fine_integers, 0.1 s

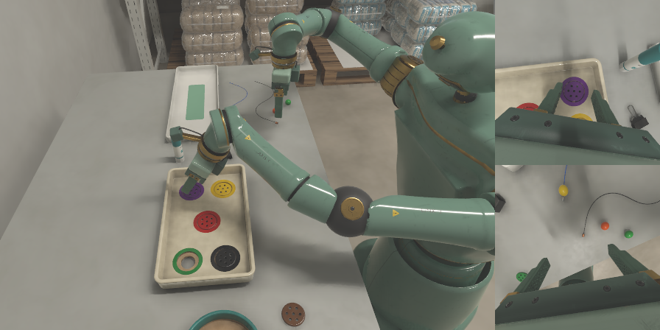R 466 -316 96, 0 0 -100, -34 -94 0, 110. L 740 -81 53, 46 -19 -87, -41 -91 -1, 55. Camera 673 516 656, -9 -72 -69, -99 14 -2
46620,-31589,9577,-30939,5400,55,11000,74047,-8100,5269,28858,-6174,7653,5516

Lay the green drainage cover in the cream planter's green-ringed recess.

46610,-31555,9594,-30942,5397,46,11000,70295,-8273,7803,29011,-6212,7279,5516
